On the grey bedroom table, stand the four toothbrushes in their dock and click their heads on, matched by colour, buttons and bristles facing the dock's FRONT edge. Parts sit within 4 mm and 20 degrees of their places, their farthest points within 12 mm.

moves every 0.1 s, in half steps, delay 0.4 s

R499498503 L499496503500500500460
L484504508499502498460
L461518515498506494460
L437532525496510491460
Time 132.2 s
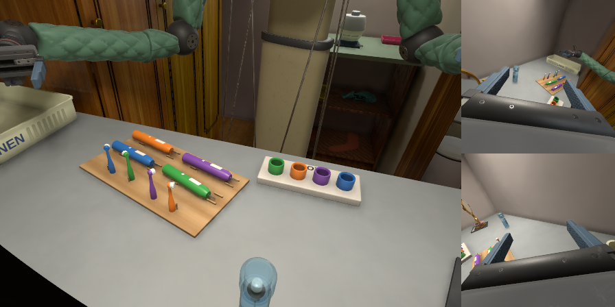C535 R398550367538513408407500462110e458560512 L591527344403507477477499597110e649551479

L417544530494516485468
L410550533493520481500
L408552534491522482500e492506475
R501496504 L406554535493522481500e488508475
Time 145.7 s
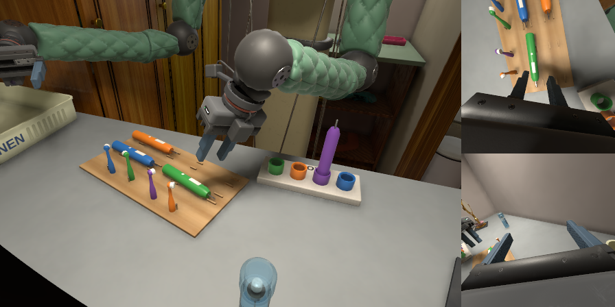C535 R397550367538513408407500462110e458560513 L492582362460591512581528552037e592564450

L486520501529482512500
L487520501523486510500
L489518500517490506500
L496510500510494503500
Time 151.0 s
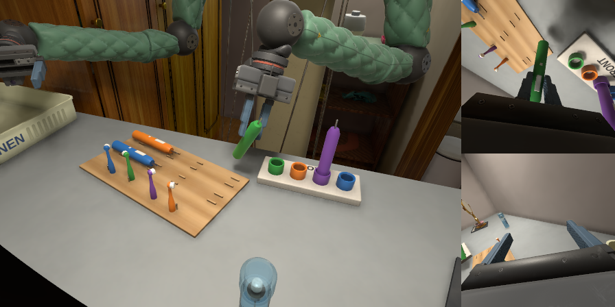C535 R398550367538513408407500462110e458560513 L513574372479589460597524502022e630558455

L537486511468516489500
L534490510472516489500
L530500510479512491500
L521504505485508495500
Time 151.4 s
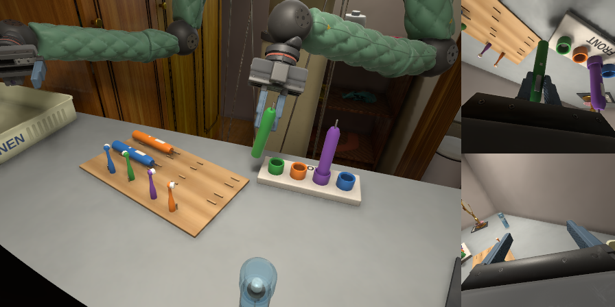C535 R398550367538513408407500462110e458559513 L521571374481580443598513485022e645552454

hold
hold
L499498503
hold
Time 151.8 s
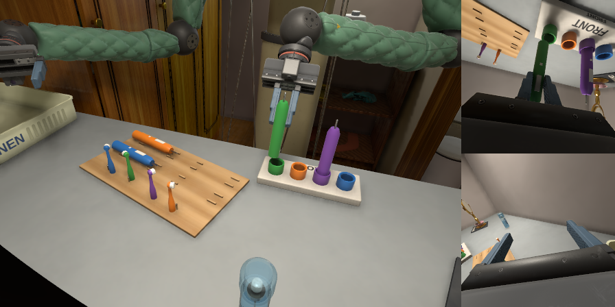C535 R398550367538513408407500462110e458559513 L528569376479569431596502473022e658545455

hold
hold
L500496504
hold
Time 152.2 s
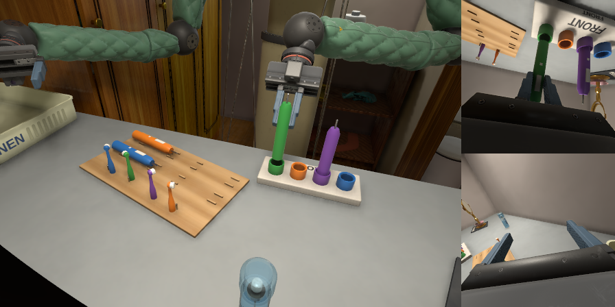C535 R398550367538513408407500462110e458559513 L529570376479567429596500471022e660544455

hold
L499498503
hold
L499498503499500498500
L499504503
L499512503499498496500
L499516503
L499520503e493504494
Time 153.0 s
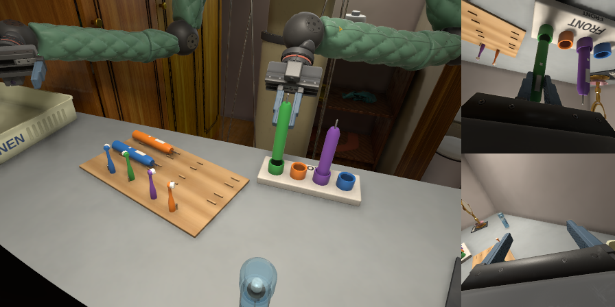C535 R398550367538513408407500462110e458559513 L529570376479567429596500471022e660544455

L500524504
L501524502
L501520502
L501514502500500500515
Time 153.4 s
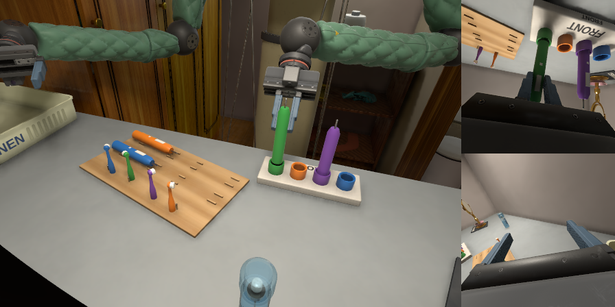C535 R398550367538513408407500462110e458559513 L529573376481567428596498472022e658545456

L500508504
hold
L499498503
hold
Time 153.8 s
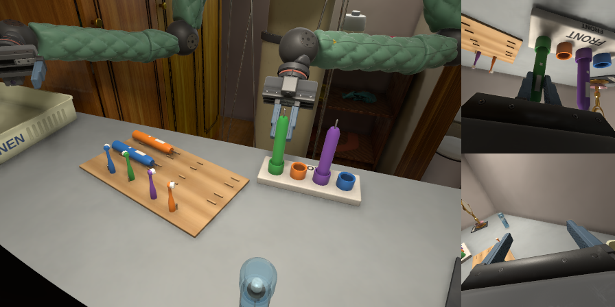C535 R398550367538513408407500462110e458560513 L529578376481567428596498472022e658545457

hold
hold
L505486528503500501500
L508476553505498502500
L495478558516492507500e487512527
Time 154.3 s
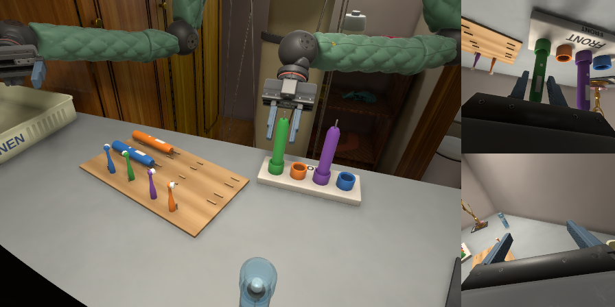C535 R398550367538513408407500462110e458560513 L529579376481567428596498472037e658545457

L474486549526486511500e458528523
L458494536531484514500e436538519
L452500525531484514500e427540516
L448502521534482515500e420540514
